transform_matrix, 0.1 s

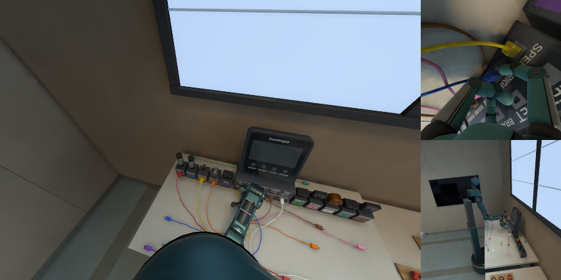R 431 -290 37, 58 -30 -76, 69 -31 65, 39, tips 0 30 106, 22 13 145, -24 14 147. Base. Head -8 45. Camera 112 -12 848, 70 -10 -71, -14 -99 0
matrix: 0.435 0.690 0.579 0.431 0.900 -0.314 -0.302 -0.290 -0.026 0.652 -0.757 0.037; gripper: 0.039; thumb: 0.000 0.030 0.106; index: 0.022 0.013 0.145; middle: -0.024 0.014 0.147
base: 0.000 0.000 0.000
head: -0.145 0.790

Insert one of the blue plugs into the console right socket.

matrix: 0.436 0.688 0.580 0.430 0.900 -0.314 -0.303 -0.290 -0.026 0.654 -0.756 0.038; gripper: 0.038; thumb: 0.000 0.029 0.106; index: 0.020 0.012 0.150; middle: -0.020 0.012 0.151
